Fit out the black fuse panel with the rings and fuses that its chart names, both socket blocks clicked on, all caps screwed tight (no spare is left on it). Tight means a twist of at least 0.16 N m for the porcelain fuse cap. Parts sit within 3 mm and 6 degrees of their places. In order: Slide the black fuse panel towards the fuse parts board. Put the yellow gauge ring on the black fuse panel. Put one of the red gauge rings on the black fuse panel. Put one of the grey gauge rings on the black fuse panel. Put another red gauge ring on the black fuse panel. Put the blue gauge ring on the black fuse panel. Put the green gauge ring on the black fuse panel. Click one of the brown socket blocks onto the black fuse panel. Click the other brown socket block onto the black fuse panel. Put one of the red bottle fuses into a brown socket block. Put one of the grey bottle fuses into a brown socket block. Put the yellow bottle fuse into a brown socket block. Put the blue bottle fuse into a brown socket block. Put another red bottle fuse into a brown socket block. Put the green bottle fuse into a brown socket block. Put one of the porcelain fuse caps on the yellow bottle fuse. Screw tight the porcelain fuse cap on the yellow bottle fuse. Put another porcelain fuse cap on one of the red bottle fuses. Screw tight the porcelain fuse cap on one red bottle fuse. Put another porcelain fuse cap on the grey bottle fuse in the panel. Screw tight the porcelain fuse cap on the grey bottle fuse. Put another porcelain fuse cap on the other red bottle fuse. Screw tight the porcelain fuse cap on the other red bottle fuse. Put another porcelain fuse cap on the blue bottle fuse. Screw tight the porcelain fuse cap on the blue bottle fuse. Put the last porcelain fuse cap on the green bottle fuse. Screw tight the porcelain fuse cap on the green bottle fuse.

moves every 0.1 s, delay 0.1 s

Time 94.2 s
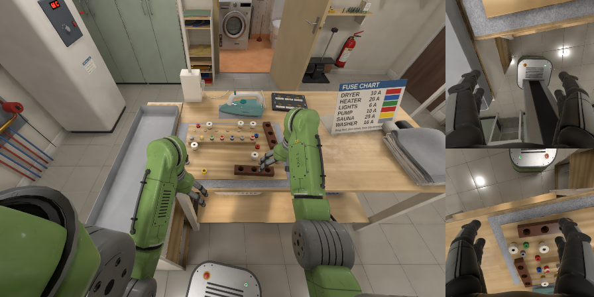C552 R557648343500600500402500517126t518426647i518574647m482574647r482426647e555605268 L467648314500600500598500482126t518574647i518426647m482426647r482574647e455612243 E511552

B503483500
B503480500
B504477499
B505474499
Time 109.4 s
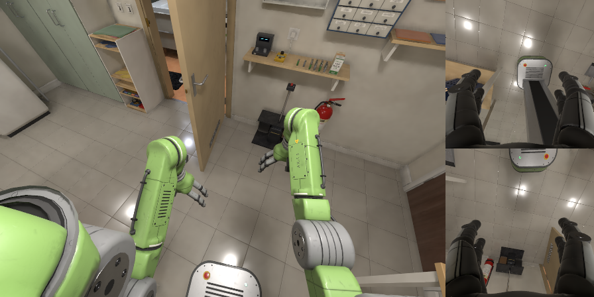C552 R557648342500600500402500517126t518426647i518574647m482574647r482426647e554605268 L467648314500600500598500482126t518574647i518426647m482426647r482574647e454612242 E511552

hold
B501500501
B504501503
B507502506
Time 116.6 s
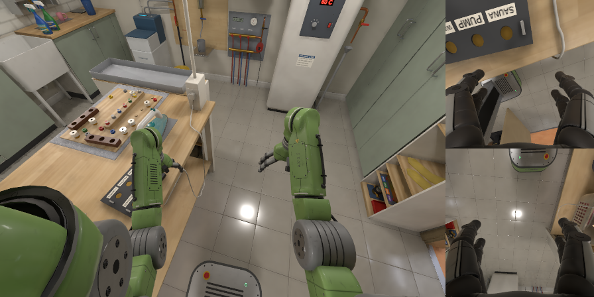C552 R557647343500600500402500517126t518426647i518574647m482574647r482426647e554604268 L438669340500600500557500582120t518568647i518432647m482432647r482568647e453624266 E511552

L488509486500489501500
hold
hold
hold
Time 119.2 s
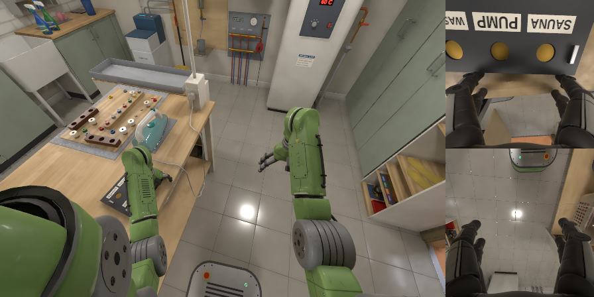C552 R557648343500600500402500517126t518426647i518574647m482574647r482426647e554604268 L427684335500600500540500592120t517568646i518432647m482432647r482568646e451631262 E511552

L474499504500498500500
L468500505500496500500t502499500
L464500505501495501500i500498499
L464500503501495501500t502498501
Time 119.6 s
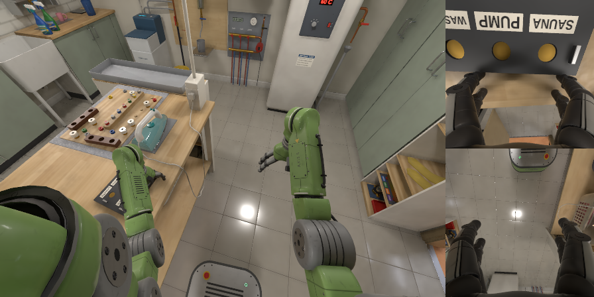C552 R557648343500600500402500517126t518426647i518574647m482574647r482426647e554604268 L418684336501600499537500593120t517569646i518434647m482432647r482568646e449630266 E511552

L465499502501496501500t502497501i500497499
L467499502500496501500
L472499503500496501500t503496501
L477499503i500497499
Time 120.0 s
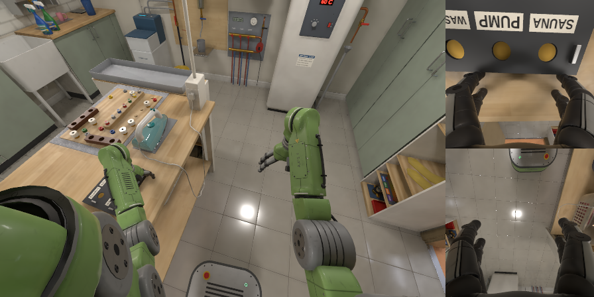C552 R557647342500600500402500517126t518426647i518574647m482574647r482426647e554604268 L406684338500600500532500595120t518570646i518433647m482432647r482568646e444629271 E511552

L485499501500498501500i500497499
Lt502496501i500497499
Lt501496501i500497499
hold
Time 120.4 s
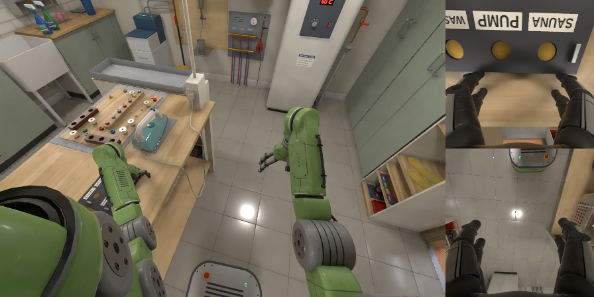C552 R557648342500600500402500517126t518426647i518574647m482574647r482426647e554604268 L402684338500600499530500595120t519569646i518432647m482432647r482568646e442629273 E511552

L495499499
L487499501500498500500
L478499503500496500500t501496502
L467499505500495501500i500497499
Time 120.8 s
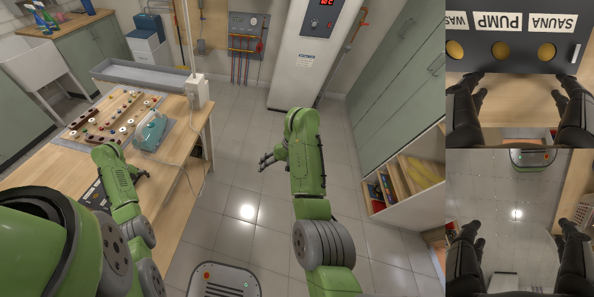C552 R557648342500600500402500517126t518426647i518574647m482574647r482426647e553604268 L399684339501600500530500596120t519568646i518432647m482432647r482568646e441628274 E511552

L461499507500495501500
L457499508500496501500
L456499509500497501500t501497500
L456499510
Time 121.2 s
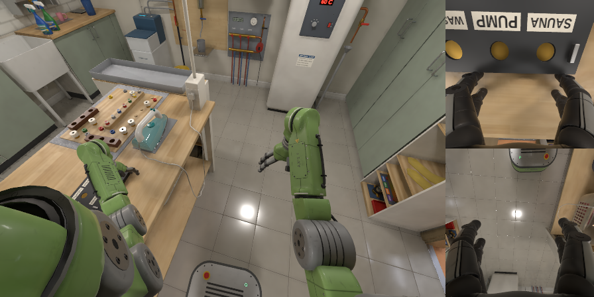C552 R557648343500600500402500517126t518426647i518574647m482574647r482426647e554604268 L386684342501600500524500597120t519567648i518431646m482432647r482568646e433626280 E511552

L456499510i500499500
L455499510t501499500
L455499510t501500500i500501500
L455499510
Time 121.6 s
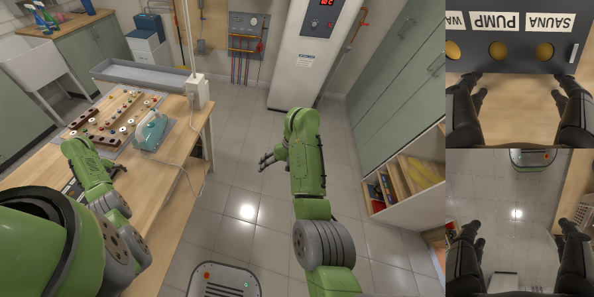C552 R557647343500600500402500517126t518426647i518574647m482574647r482426647e554604268 L369685346501600499523500597120t519566647i518429646m482432647r482568646e422620288 E511552

L457499510t501501500i500502501
L459498509
L463498508t500501500i500502501
L468499506i500502501
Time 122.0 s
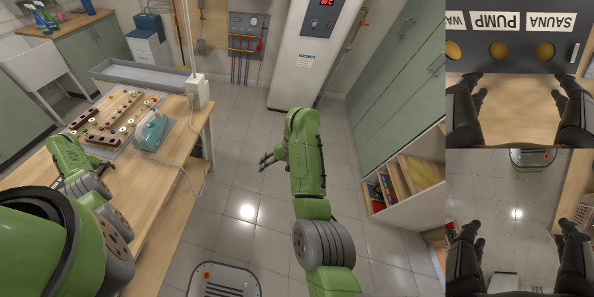C552 R557647342500600500402500517126t518426647i518574647m482574647r482426647e554604268 L354685350501600499522501597121t519567647i518430646m482432647r482568646e409610296 E511552

L475498505i500503501
L485498502
Lt501501500
hold
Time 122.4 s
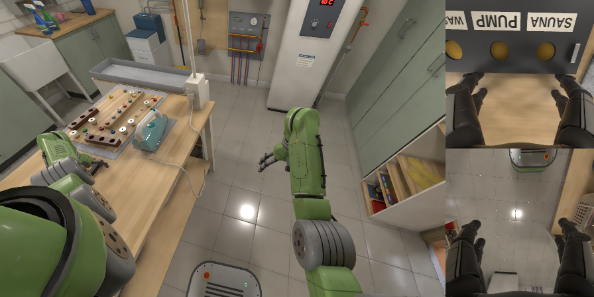C552 R557647342500600500402500517126t518426647i518574647m482574647r482426647e554604268 L346685351501600499522501597120t518568647i518431647m482432647r482568646e400599302 E511552

L498498499501501501500
hold
Li500502500
L499499500
L503499499t500500499
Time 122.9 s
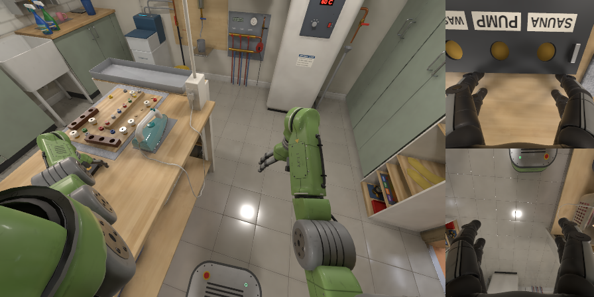C552 R557647342500600500402500517126t518426647i518574647m482574647r482426647e554604268 L346685352501600499522500598120t518568647i518432647m482432647r482568646e400600302 E511552

L506498498
L506498497
L505497497
L503487498t500500501i500499500
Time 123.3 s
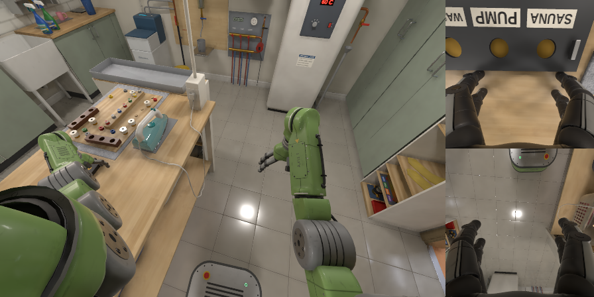C552 R557647342500600500402500517126t518426647i518574647m482574647r482426647e555604267 L348684351500600500523500597119t519568646i518433647m482432647r482568646e403603300 E511552

L504476498
L514466495
L528464490
L542471486500499500500
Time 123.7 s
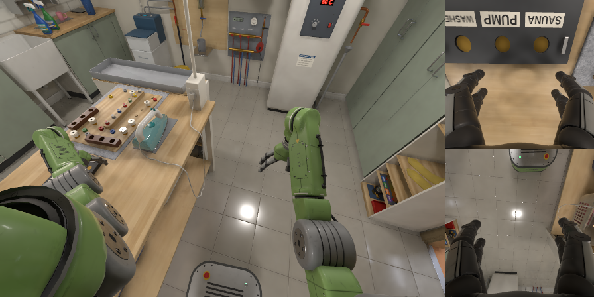C552 R558647342500600500402500517126t518426647i518574647m482574647r482426647e555604267 L350676351500600500523500597120t519568647i518432647m482432647r482568646e407605297 E511552

L550481484
L555490483499499499500
L556493483
L556496483498499498500
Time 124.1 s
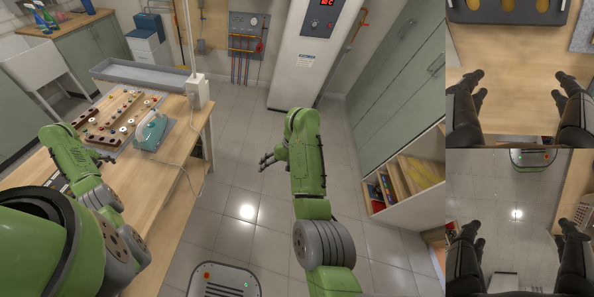C552 R557647342500600500402500517126t518426647i518574647m482574647r482426647e555604268 L368667345499600501522499598120t519568647i518432647m482432647r482568646e422614288 E511552

L555497483
L555498484499499499500
L556498484499499499500
L557497486
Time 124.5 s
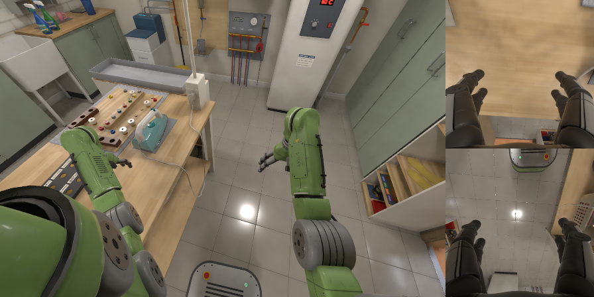C552 R557647342500600500402500517126t518426647i518574647m482574647r482426647e555604268 L391666339499600501521499598120t519568647i518432647m482432647r482568646e436619278 E511552

L557497488499499499500
L558497491
L557497494499499499500
L558498498
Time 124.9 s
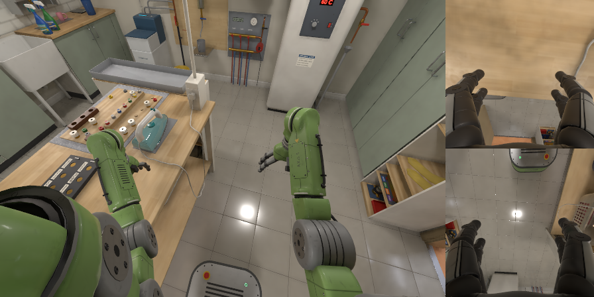C552 R557647343500600500402500517126t518426647i518574647m482574647r482426647e554604268 L413664335499600501519500598120t519568647i518432647m482432647r482568646e447621268 E511552

L558498500499499498500
L558498500
L558497500500499499500
L557498499e508498496
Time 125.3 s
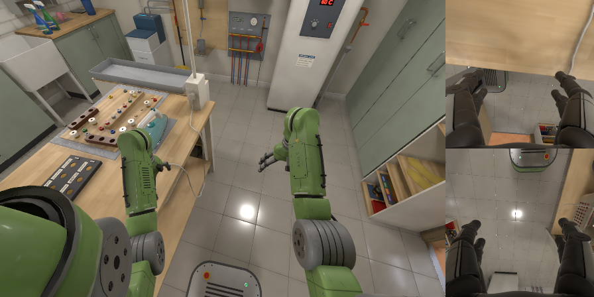C552 R557647343500600500402500517126t518426647i518574647m482574647r482426647e554604268 L437663335499600500518500598120t519568647i518432647m482432647r482568646e453622263 E511552

L557498497500499499500e507495497
L557498493e507497497
Re500502501 L556498488500499499500e506498494
L554498480
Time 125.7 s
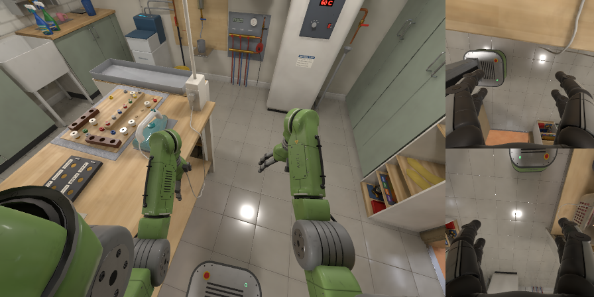C552 R557649343500600500402500517126t518426647i518574647m482574647r482426647e554605268 L460663335499600500517500599120t519568647i518432647m482432647r482568646e456623261 E511552

L550498473500499499500
L546499466
L544498462499499499500
L543497461
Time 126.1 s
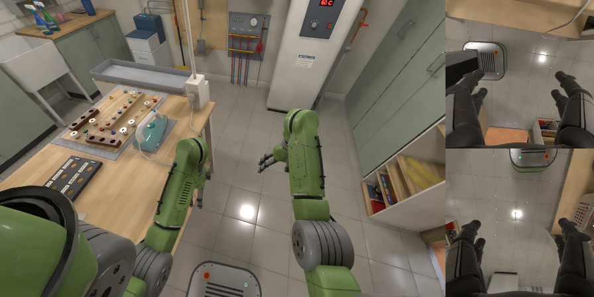C552 R557649342500600500402500517126t518426647i518574647m482574647r482426647e554606268 L480663325499600501516499599120t519568647i518432647m482432647r482568646e457623255 E511552

L542498463499499499500
L536499468
L527499476
L514500486
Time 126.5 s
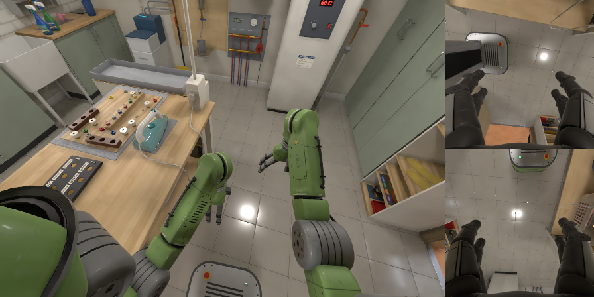C552 R557649343500600500402500517126t518426647i518574647m482574647r482426647e554606268 L497661311499600501514499599120t519568647i518432647m482432647r482568646e456624251 E511552

L505500494
hold
hold
E502500
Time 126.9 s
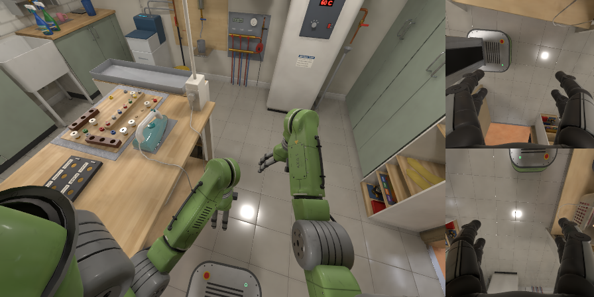C552 R557649343500600500402500517126t518426647i518574647m482574647r482426647e554606268 L501661308500600500514500599120t519568647i518432647m482432647r482568646e455624251 E511552

E519501
E547502
E577503
E593504
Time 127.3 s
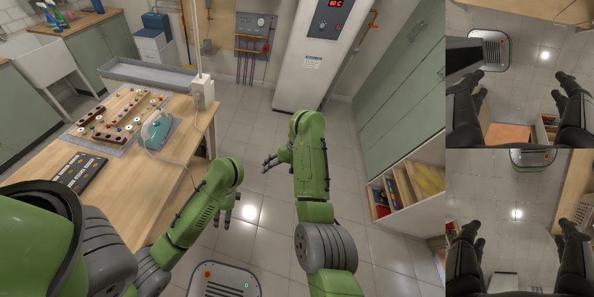C552 R564649339500600500403500523126t518426647i518574647m482574647r482426647e556606265 L505661308500600500520500598120t519568647i518432647m482432647r482568646e457624254 E514552

E588504
E561503
hold
hold
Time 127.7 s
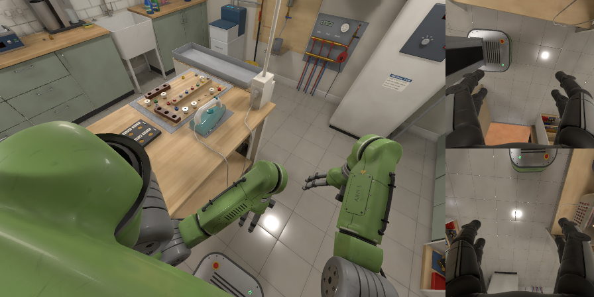C553 R598649311500600500417500556126t518426647i518574647m482574647r482426647e565605244 L532661302500600500553500585120t519568647i518432647m482432647r482568646e468624268 E535553

hold
hold
hold
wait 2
B498500499
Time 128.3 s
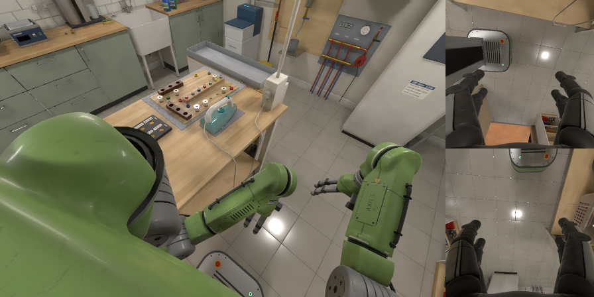C553 R601649307500600500419500559126t518426647i518574647m482574647r482426647e565605241 L535661301500600500557500582120t519568647i518432647m482432647r482568646e469624270 E537553

B494499497
B489498494
B484498491
B479497488
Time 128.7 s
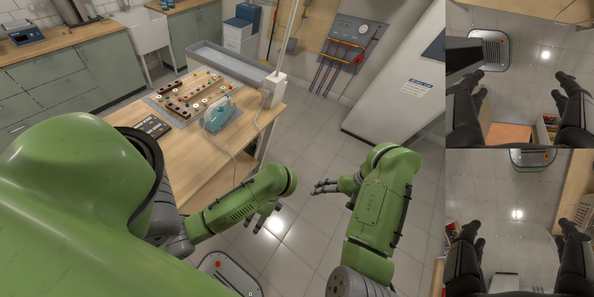C553 R601649306500600500419500559126t518426647i518574647m482574647r482426647e565605241 L535661300500600500557500582120t519568647i518432647m482432647r482568646e469624269 E537553

B473497485
B468496482
B464496479
B460495477
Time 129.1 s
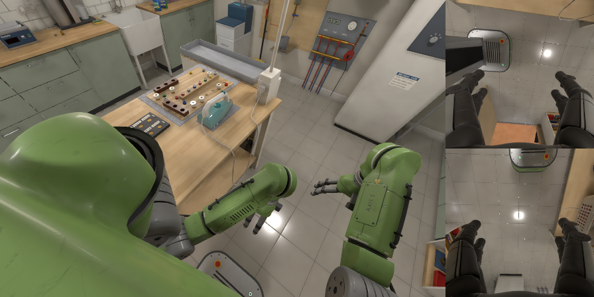C553 R601648306500600500419500559126t518426647i518574647m482574647r482426647e565605243 L535661300500600500557500582120t519568647i518432647m482432647r482568646e469624271 E537553

B456494475
B451494473
B448494470
L499499498 B443494468
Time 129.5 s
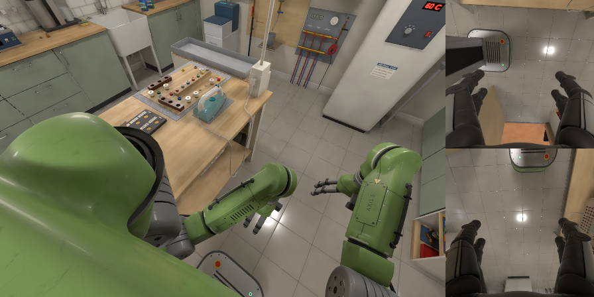C553 R601649307500600500419500559126t518426647i518574647m482574647r482426647e566605244 L535661300500600500557500582120t519568647i518432647m482432647r482568646e469624271 E537553

B440493466
B437493464
B434493462
B431493461
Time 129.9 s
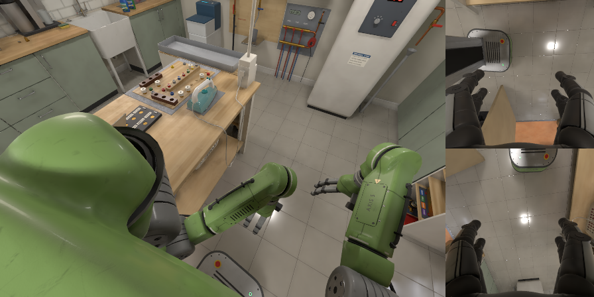C553 R601648307500600500419500559126t518426647i518574647m482574647r482426647e566605245 L535661301500600500557500582120t519568647i518432647m482432647r482568646e470624272 E537553

B429492460
B427492459
B425492458
B423492456
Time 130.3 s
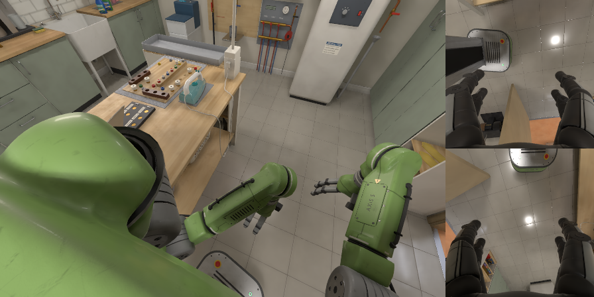C553 R601649307500600500419500559126t518426647i518574647m482574647r482426647e566605246 L535661301500600500557500582120t519568647i518432647m482432647r482568646e470624273 E537553

B422492455
B421492455
B420492455
B420492455
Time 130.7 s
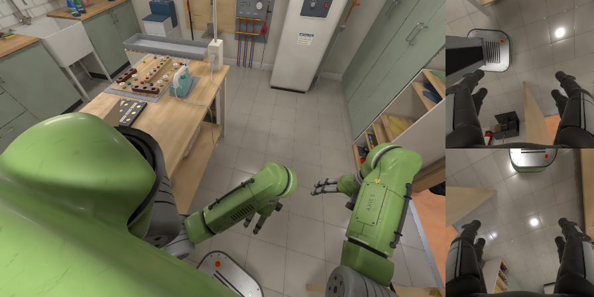C553 R601649307500600500419500559126t518426647i518574647m482574647r482426647e566605246 L535661301500600500557500582120t519568647i518432647m482432647r482568646e470624273 E537553

B421492455
B422492456
B422491456
B423492457
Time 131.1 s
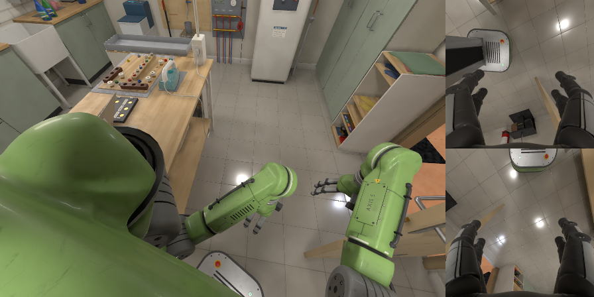C553 R601649307500600500419500559126t518426647i518574647m482574647r482426647e567605246 L535661301500600500557500582120t519568647i518432647m482432647r482568646e470624273 E537553

B424492457
B426492458
B429492459
B431493461
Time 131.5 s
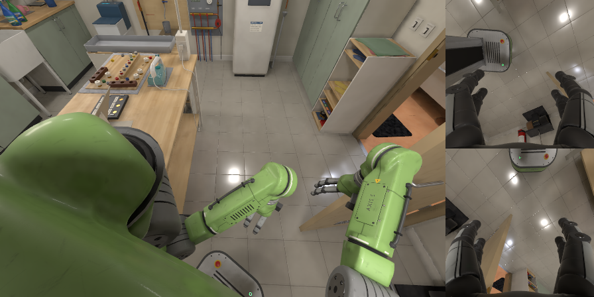C553 R601648307500600500419500559126t518426647i518574647m482574647r482426647e567605246 L535661301500600500557500582120t519568647i518432647m482432647r482568646e470624273 E537553

B433493462
B436493464
B440493466
B443494468
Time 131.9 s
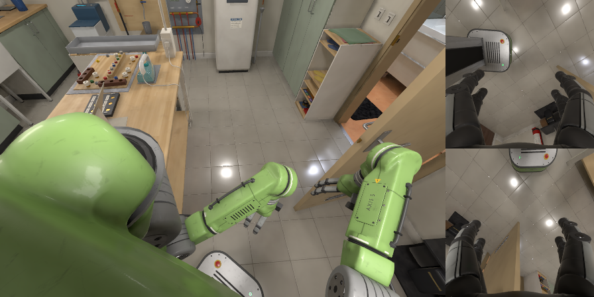C553 R601648307500600500419500559126t518426647i518574647m482574647r482426647e567605246 L535661301500600500557500582120t519568647i518432647m482432647r482568646e470624273 E537553

B447494470
B451494472
B455494474
B459495477
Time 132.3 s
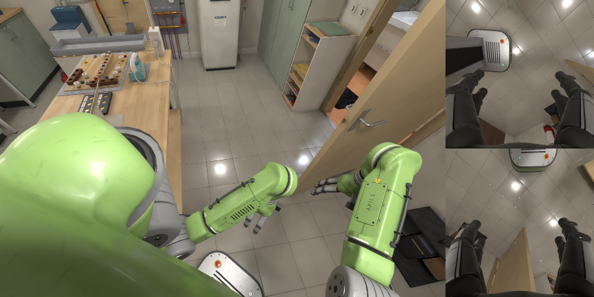C553 R601648307500600500419500559126t518426647i518574647m482574647r482426647e567605245 L535661301500600500557500582120t519568647i518432647m482432647r482568646e470624273 E537553

B463496479
B468496482
B473496485
B478497488
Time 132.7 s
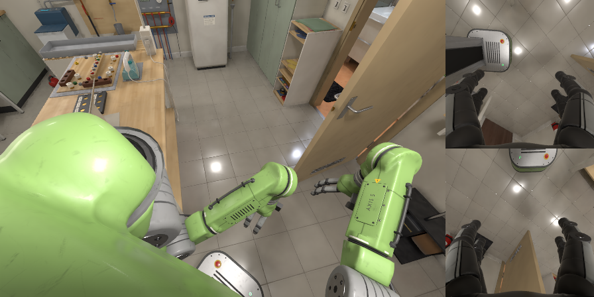C553 R601648307500600500419500559126t518426647i518574647m482574647r482426647e566605244 L535661301500600500557500582120t519568647i518432647m482432647r482568646e470624272 E537553

B483498490
B488498493
B493499496
hold
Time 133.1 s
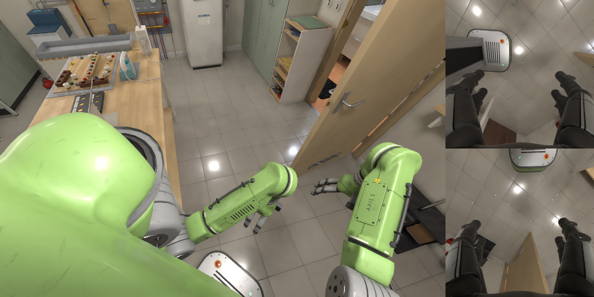C553 R601648307500600500419500559126t518426647i518574647m482574647r482426647e566605243 L535661301500600500557500582120t519568647i518432647m482432647r482568646e470624271 E537553

hold
hold
hold
hold
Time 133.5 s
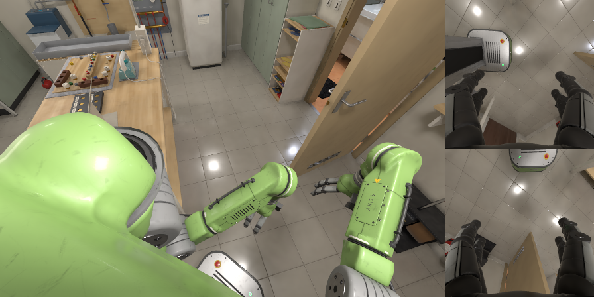C553 R601649307500600500419500559126t518426647i518574647m482574647r482426647e565605241 L535661301500600500557500582120t519568647i518432647m482432647r482568646e469624270 E537553

hold
hold
B498502500
B495504500
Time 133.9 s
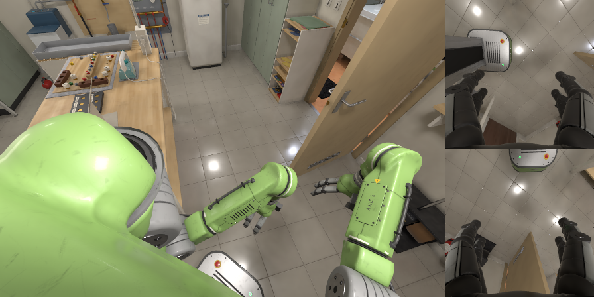C553 R601648307500600500419500559126t518426647i518574647m482574647r482426647e565605242 L535661301500600500557500582120t519568647i518432647m482432647r482568646e469624270 E537553

B492507500
B490509500
B487512499
B484515499
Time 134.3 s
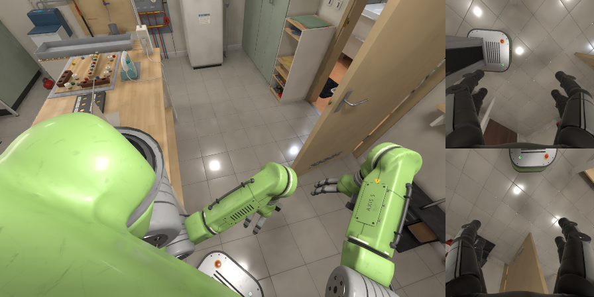C553 R601649307500600500419500559126t518426647i518574647m482574647r482426647e565605241 L535661301500600500557500582120t519568647i518432647m482432647r482568646e469624270 E537553

B481518499
B478520500
B476522500
B473524500
